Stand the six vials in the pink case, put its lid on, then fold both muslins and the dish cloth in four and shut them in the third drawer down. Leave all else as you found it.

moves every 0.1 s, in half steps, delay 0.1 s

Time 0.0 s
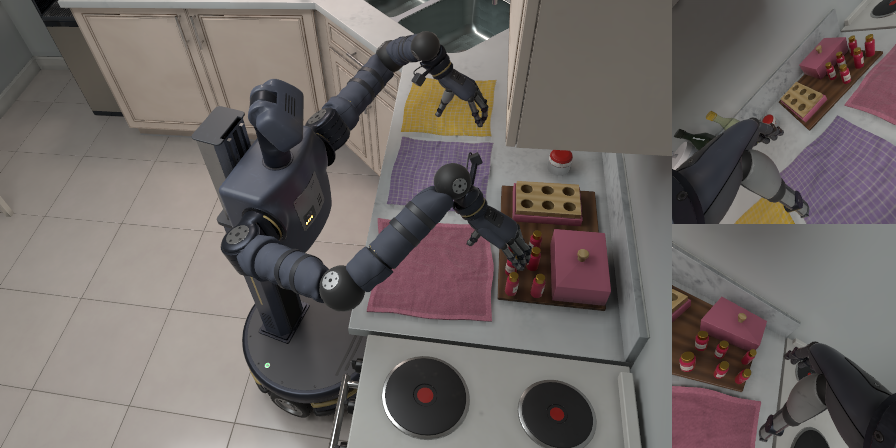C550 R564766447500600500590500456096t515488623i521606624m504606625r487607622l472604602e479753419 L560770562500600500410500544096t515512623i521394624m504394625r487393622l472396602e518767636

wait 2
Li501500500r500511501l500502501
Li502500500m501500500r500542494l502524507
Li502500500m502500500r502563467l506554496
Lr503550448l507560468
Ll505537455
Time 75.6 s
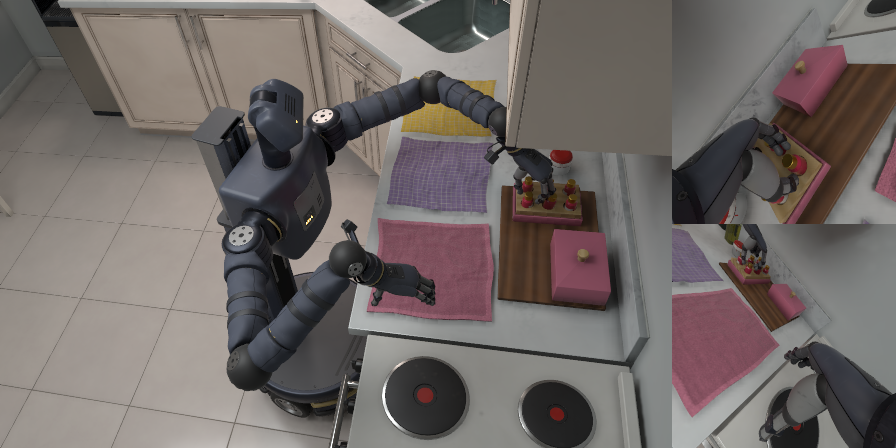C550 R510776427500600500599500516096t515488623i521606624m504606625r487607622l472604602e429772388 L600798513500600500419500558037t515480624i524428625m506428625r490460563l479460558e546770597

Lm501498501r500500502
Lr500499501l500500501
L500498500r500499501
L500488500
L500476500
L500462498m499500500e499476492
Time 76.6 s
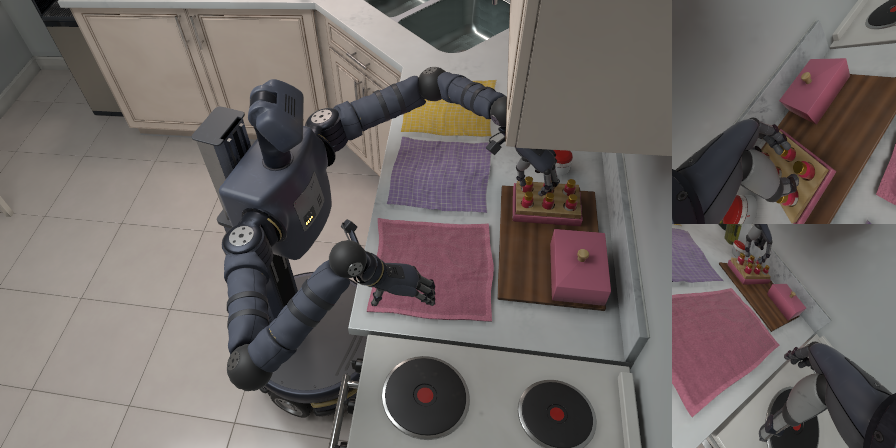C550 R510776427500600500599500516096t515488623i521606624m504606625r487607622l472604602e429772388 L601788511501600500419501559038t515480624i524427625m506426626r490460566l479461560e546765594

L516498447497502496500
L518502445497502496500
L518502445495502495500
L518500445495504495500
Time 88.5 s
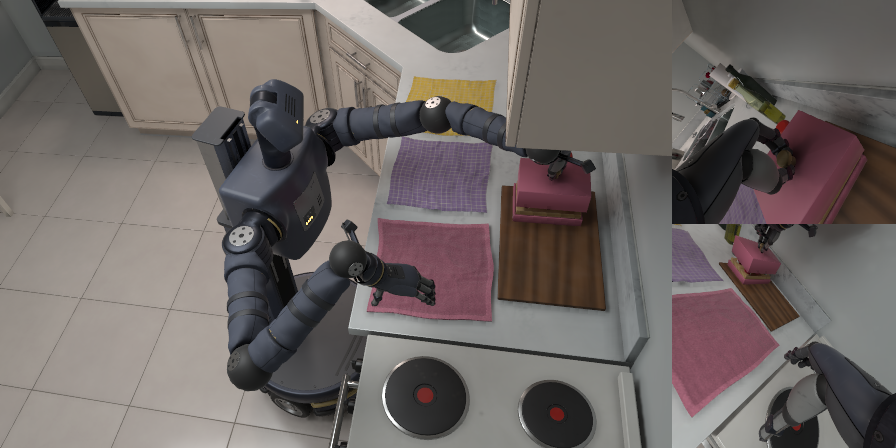C550 R510777427500600500599500516096t515488623i521606624m504606625r487607622l472604602e429772388 L614783515501600509440508420009t515465623i523439625m507442624r490457556l478458551e543754548

L498514502500496502500
L500512502500496502500
L500510502498496500500
hold
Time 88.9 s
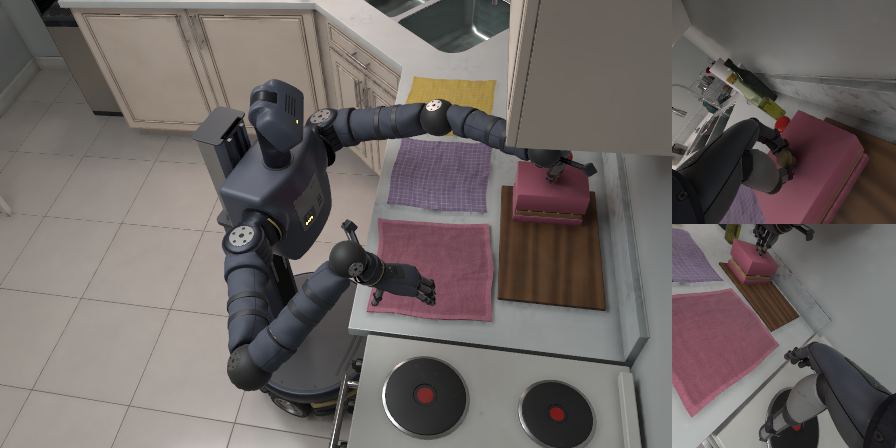C550 R510777427500600500599500516096t515488623i521606624m504606625r487607622l472604602e429772388 L614786516499600510443508418009t515465623i523439625m507442624r490457556l478458551e544756547

L498504502
hold
L500500500
hold
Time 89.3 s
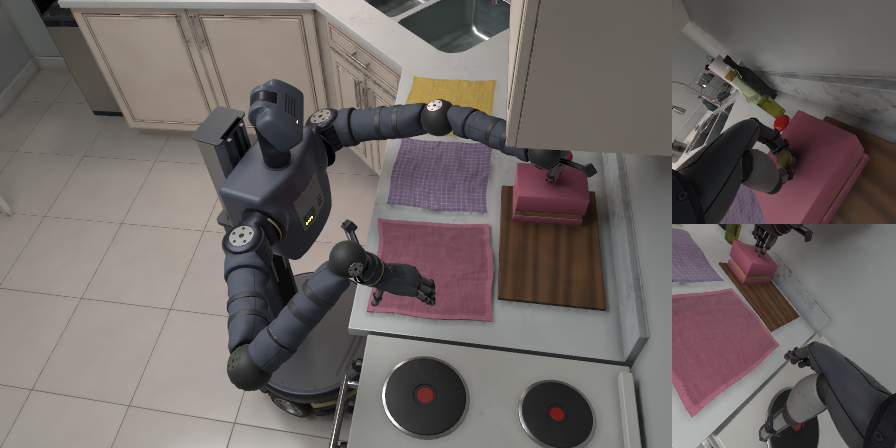C550 R510777427500600500599500516096t515488623i521606624m504606625r487607622l472604602e429772388 L613787516500600509444507418009t515465623i523439625m507442624r490457556l478458551e544756548

hold
hold
L498500500
L498502500
L498504502
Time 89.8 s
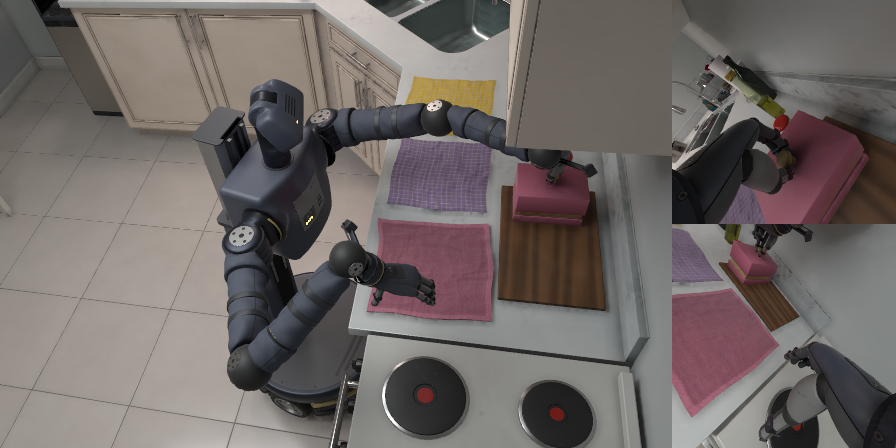C550 R510777427500600500599500516096t515488623i521606624m504606625r487607622l472604602e429772388 L613787516500600509444507418009t515465623i523439625m507442624r490457556l478458551e544756548

L500506502
L500506500
L500504500
L498502500t500481493i498515494m499510494
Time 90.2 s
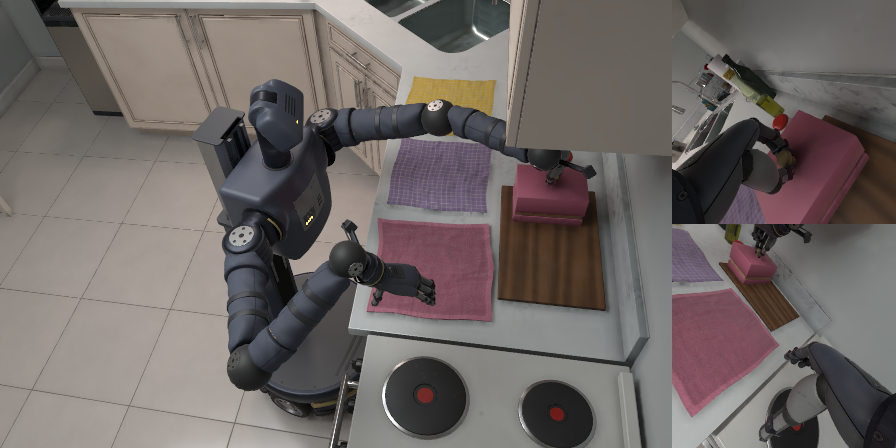C550 R510777427500600500599500516096t515488623i521606624m504606625r487607622l472604602e429772388 L613788516500600509444507418009t515465623i523439625m507442624r490457556l478458551e544757549

L498504500
L500504500500500502500
L500504500
L500504500
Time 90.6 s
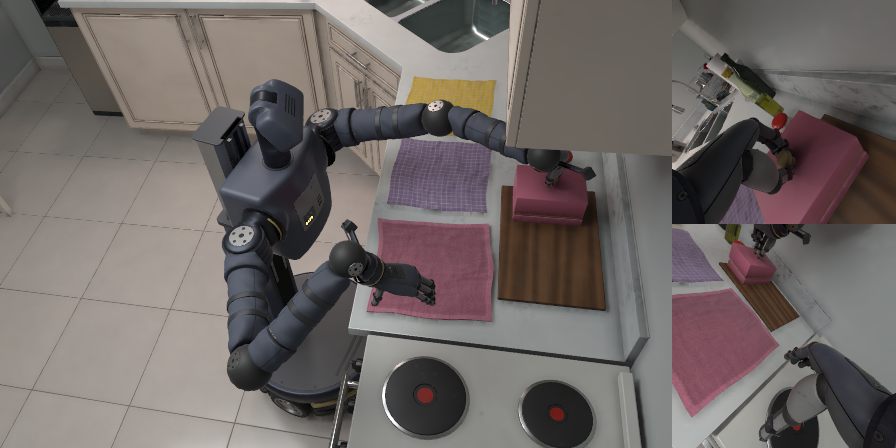C550 R510777427500600500599500516096t515488623i521606624m504606625r487607622l472604602e429772388 L613790516499600509444507418009t515465623i523439625m506442624r490457556l478458551e545758549

L500504500
L500504500
L498504500
L498504502
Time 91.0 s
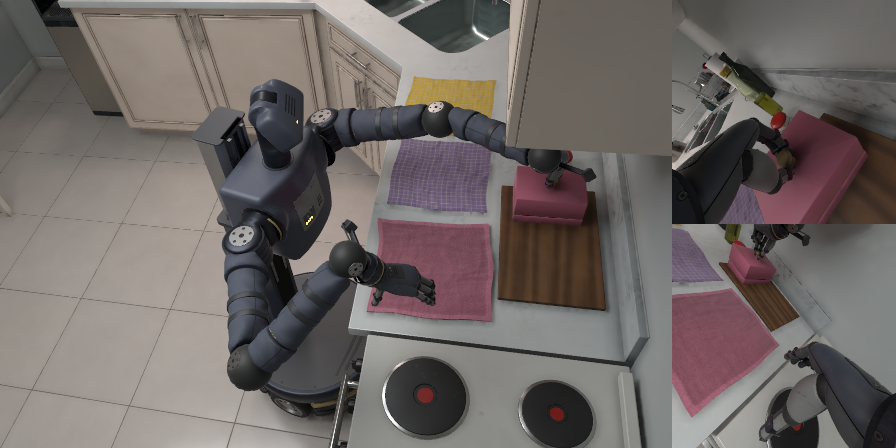C550 R510777427500600500599500516096t515488623i521606624m504606625r487607622l472604602e429772388 L613791516499600509444507418009t514465623i523439625m506442624r490457556l478458551e545758548

L500504500
L500504500
hold
hold
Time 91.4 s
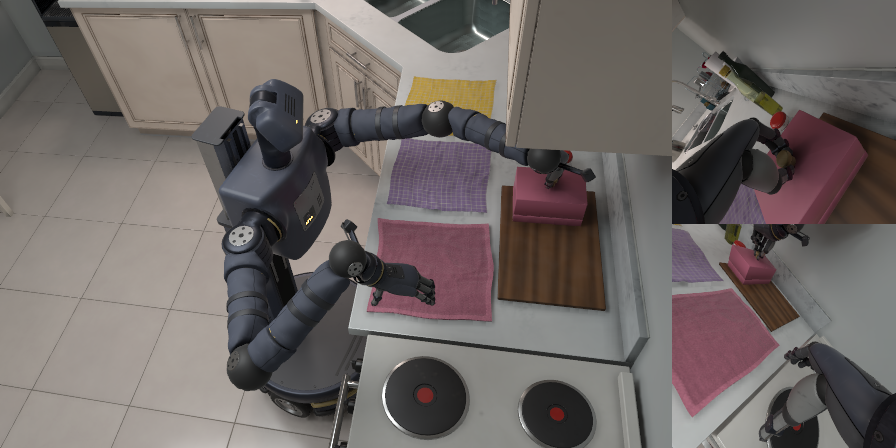C550 R509776427500600500599500516096t515488623i521606624m504606625r487607622l472604602e429772388 L613791516499600509444506418009t514465623i523439625m506442624r490457556l478458551e545758549

L500506500
L500510500
L500514500502500500500
L500516500
L502518502
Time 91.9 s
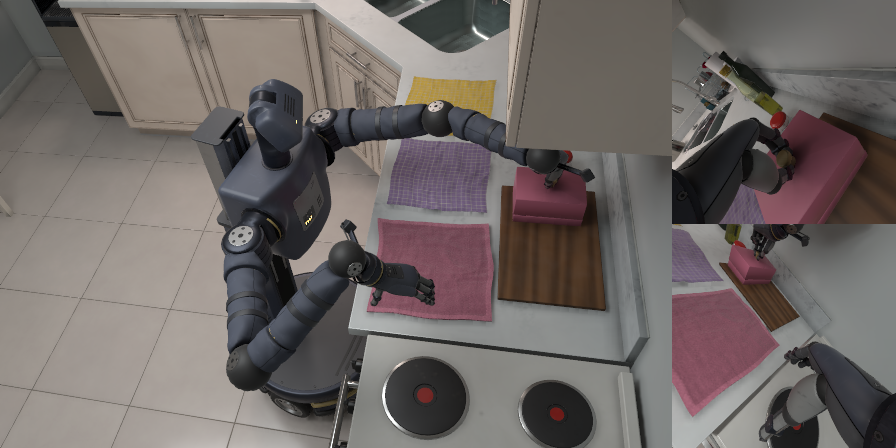C550 R509776427500600500599500516096t515488623i521606624m504606625r487607622l472604602e429772388 L613791516500600509444507418009t514465623i523439625m506442624r490457556l478458551e545758549

hold
L502520502
hold
hold
L502522502
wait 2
L502518502t501491497i499508497m500506497
L502514500t500501500i500501500m500501500
L502512500t500502500i500499500m500499500
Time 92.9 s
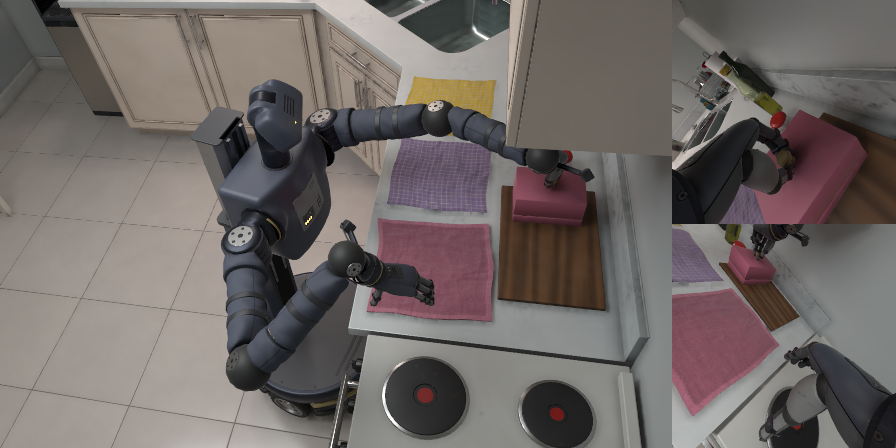C550 R509776427500600500599500516096t515488623i521606624m504606625r487607622l472604602e429772388 L613791516500600508444507418010t514465623i523438625m506442624r490457556l478458551e545759550

Lt500503500i499498500m500497500
Lt500504501i499497500m500496500
Lt500511501i500492500m500490500r500501502l500501501
Lt500520502i500485500m500485500r500504504l501502505
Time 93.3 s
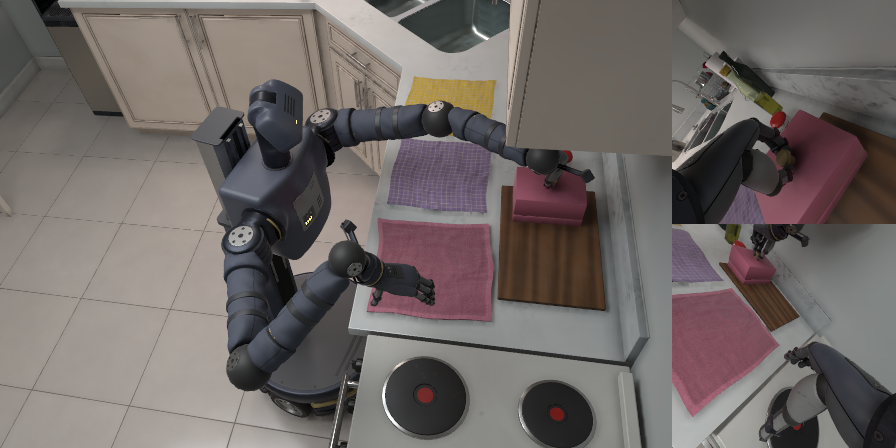C550 R509776427500600500599500516096t515488623i521606624m504606625r487607622l472604602e429772388 L613791516500600509444507418014t515465622i523435625m506438624r490457556l478458551e545759549

Lt501523502i501489500m500488500r500501505l500501504
Lt501523503i501495501m500494501r500501503l501502504
Lt501522502i500501500r499499504l500501504
Lt501520502i500501500l501501504
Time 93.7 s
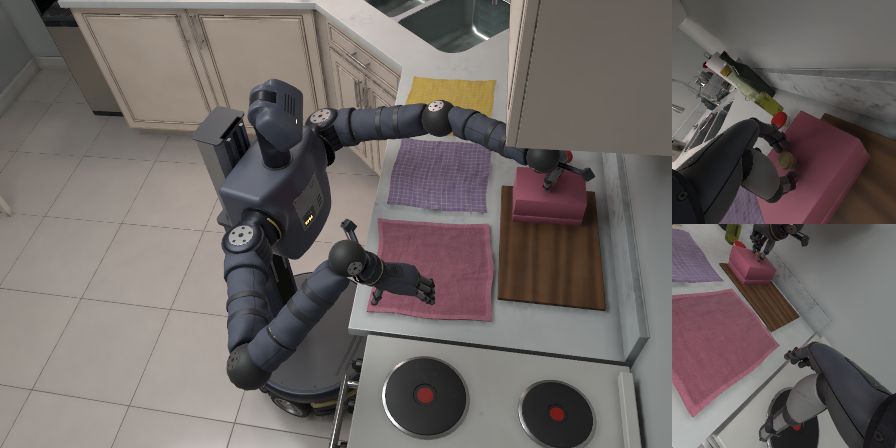C550 R509776428500600500599500516096t515488623i521606624m504606625r487607622l472604602e429772388 L613791517500600509444507417039t515478623i524423626m506424625r490459561l479461556e545759550

Lt501518501r500499503
Lt500516501r500500502
Ll500500501
L501516496t500510500r500501501
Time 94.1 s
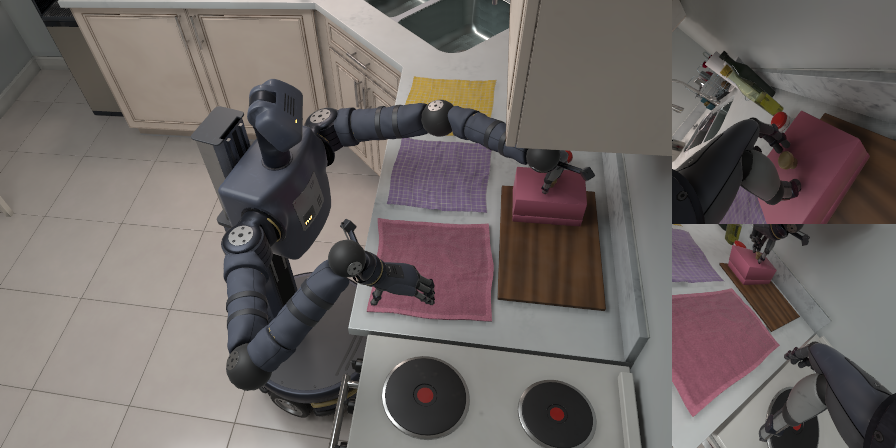C550 R509776428500600500599500516096t515488623i521606624m504606625r487607622l472604602e429772388 L613790516499600508444507417049t515488624i524424625m506424625r490459565l479461559e545758550

L501506496t501507500r500501501
L501490496t501504500
L496468499t501501501
L486452504502502498500t500492500
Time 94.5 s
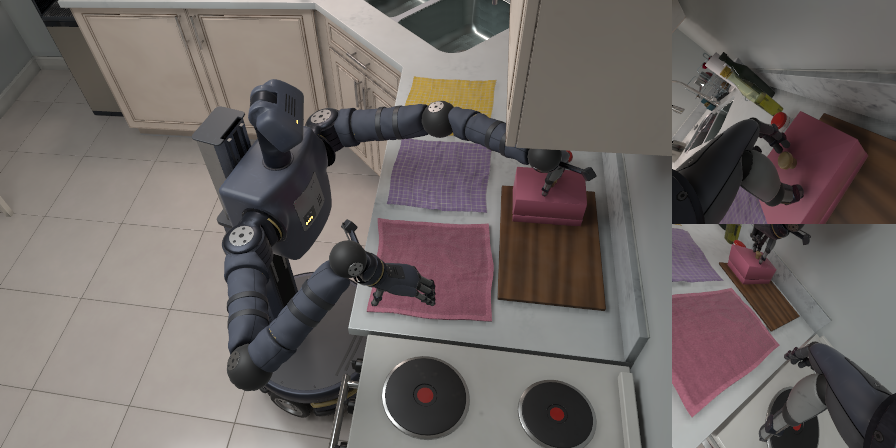C550 R510777427500600500599500516096t515488623i521606624m504606625r487607622l472604602e429772388 L613789516499600509444507418055t516494625i524424625m506424625r490460566l479461560e545758548

L469458511498510498500t500490500
L454474515496516501500t499491499e509470577
L444484520496518501500e503466590
L438490519496520503500e498470585
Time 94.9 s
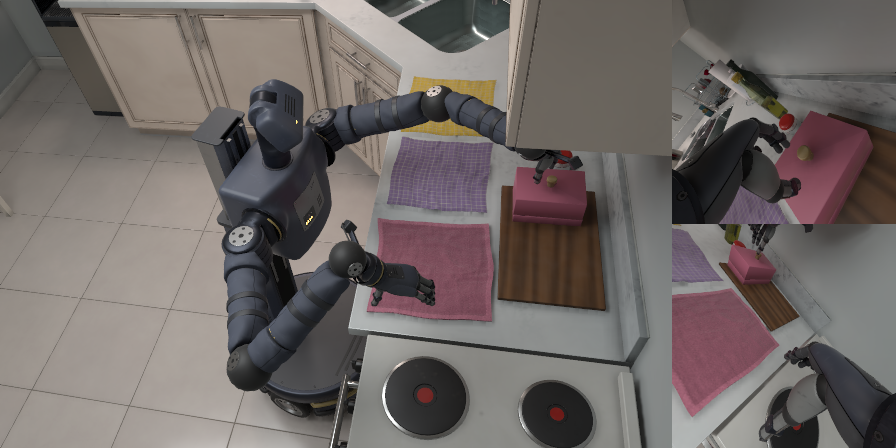C550 R510776427500600500599500516096t515488623i521606624m504606625r487607622l472604602e429772388 L606781518500600508437506423045t515484624i524424625m506424625r490460566l479461560e545753557

L434490518494520503500t500499500e493472578
L436490517494520503500e486468571
L436490519496520503500e481462563
L438490519496518503500e476460560
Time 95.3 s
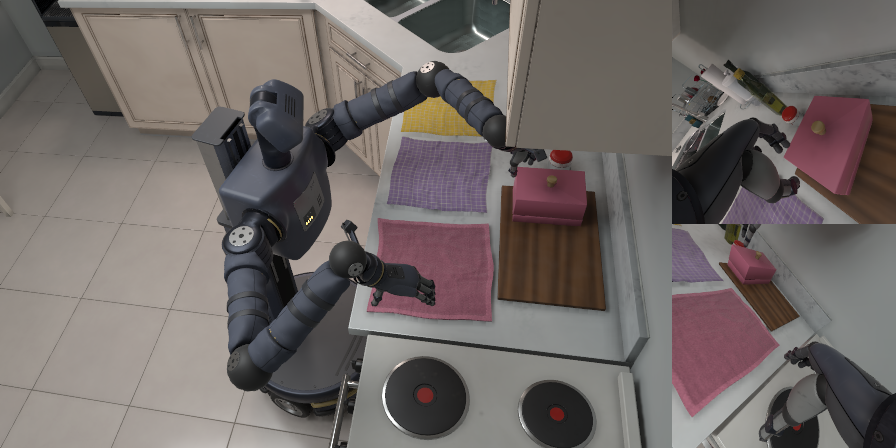C550 R510777427500600500599500516096t515488623i521606624m504606625r487607622l472604602e429773388 L592779522501600504426503433044t515483624i524424625m506424625r490460566l479461560e544746575

L444490516496516503500e475464550
L453492513496514503500e476470542
L465494511498510502500e480478529
L477496507498508502500e487486520
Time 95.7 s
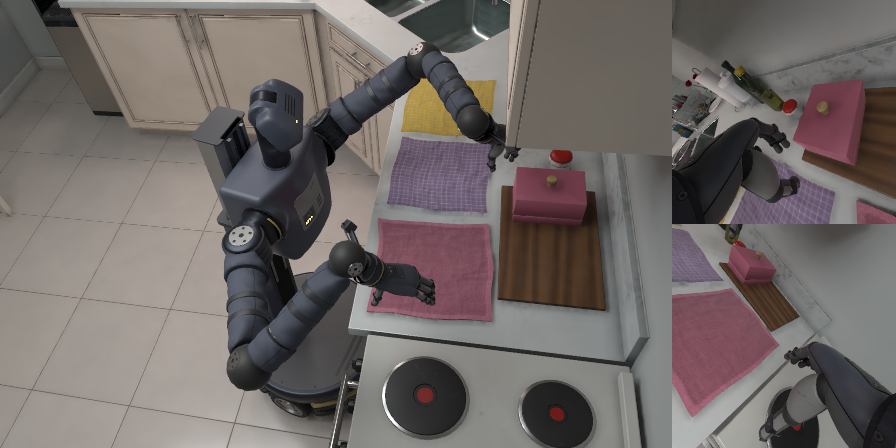C550 R510776427500600500599500516096t515488623i521606624m504606625r487607622l472604602e429772388 L581777525500600501419501442044t515483624i524424625m506424625r490460566l479461560e538738586

L488498504e494492511
hold
hold
hold
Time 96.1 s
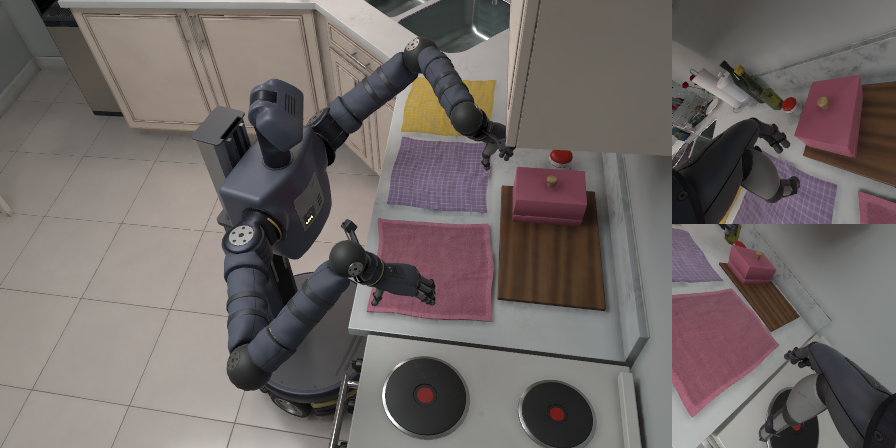C550 R510776427500600500599500516096t515488623i521606624m504606625r487607622l472604602e429772388 L579777526500600501417500444044t515483624i524424625m506424625r490460566l479461560e537736589

hold
B492500500
B478500500
B463500500
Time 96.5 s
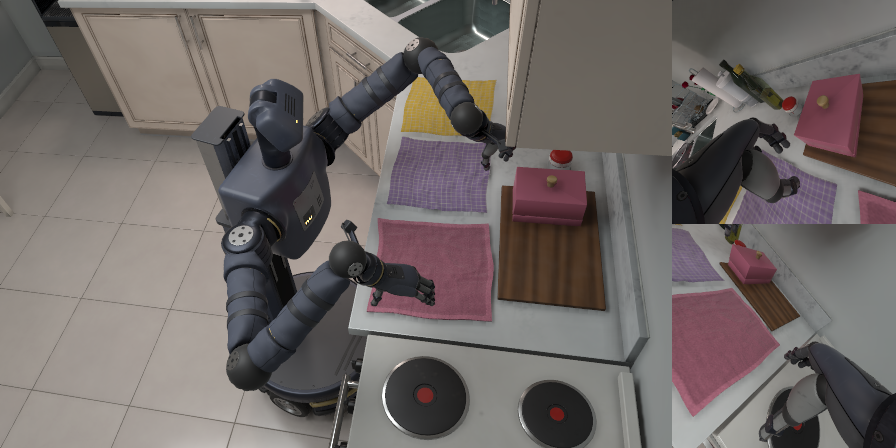C550 R509777428500600500599500516096t515488623i521606624m504606625r487607622l472604602e428772389 L578778526499600501417500444044t515483624i524424625m506424625r490460566l479461560e536736589

B452500500
B446500499
B447500499
B455500500
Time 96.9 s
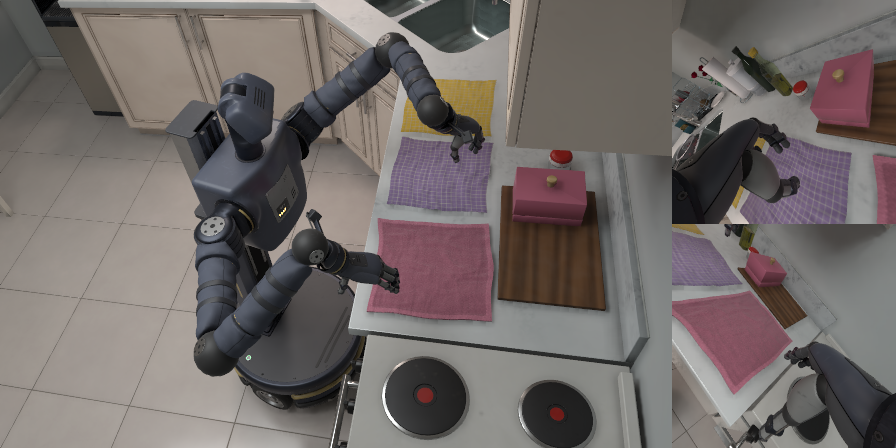C550 R488776438500600500599500516096t515488623i521606624m504606625r487607622l472604602e411772397 L557777536500600501417500444044t515483624i524424625m506424625r490460566l479461560e519736597

B467500500
L506504497 B483500500
hold
hold
